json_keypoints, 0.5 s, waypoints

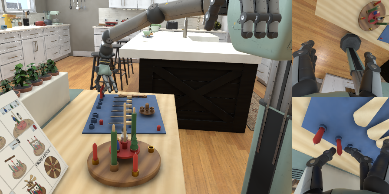R 573 -610 72, 16 17 -97, -53 84 6, 21, tips 0 -20 145, 23 102 129, 0 18 146, -23 102 130. L 418 299 479, 0 0 -100, 0 -100 0, 126, tips 0 76 145, 23 -74 147, 0 -74 147, -23 -74 147. Base. Camera 683 680 493, -26 -90 -34, -96 27 3
{"right": {"points": [553.8, -629.8, 188.8, 583.7, -627.0, 70.8, 561.7, -592.3, 73.2], "thumb": [0.0, -20.4, 144.6], "index": [23.0, 102.4, 129.1], "middle": [0.0, 18.4, 146.5], "ring": [-23.0, 101.9, 129.5]}, "left": {"points": [417.9, 298.8, 599.0, 417.6, 225.8, 478.9, 417.5, 371.9, 479.0], "thumb": [0.0, 75.7, 144.9], "index": [23.0, -74.0, 146.6], "middle": [0.0, -74.0, 146.5], "ring": [-23.0, -74.0, 146.5]}, "base": [0.0, 0.0, 0.000]}

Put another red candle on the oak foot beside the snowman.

{"right": {"points": [553.9, -630.4, 186.5, 581.0, -625.3, 68.6, 563.6, -597.7, 70.3], "thumb": [0.0, -16.9, 144.6], "index": [23.0, 102.7, 129.3], "middle": [0.0, 13.8, 146.6], "ring": [-23.0, 102.5, 129.1]}, "left": {"points": [418.0, 298.6, 599.0, 417.7, 225.5, 479.1, 417.6, 371.6, 479.0]}, "base": [-0.1, 0.0, 0.001]}
